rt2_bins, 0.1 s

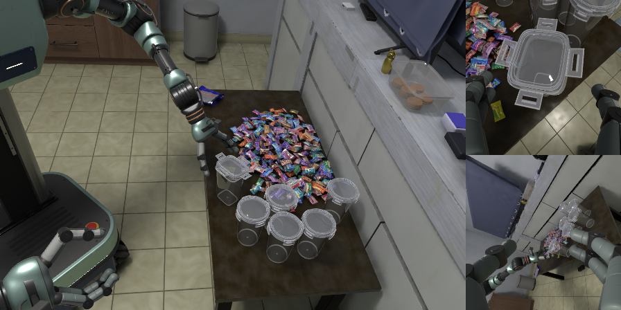R 595 -73 805, 26 96 -12, 45 -23 -86, 66, tips 0 -42 141, 12 41 143, -12 41 143. L 437 451 553, 65 3 -76, 4 -100 0, 126, tips 0 72 146, 12 -71 147, -12 -71 147. Camera 935 -230 1383, -40 60 -69, 78 62 9

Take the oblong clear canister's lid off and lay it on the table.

0 128 128 128 128 128 128 121 128 128 128 128 128 128 128 128 128 130 128 132 126 136 138 0 128 128 128 128 128 128 128 128 128
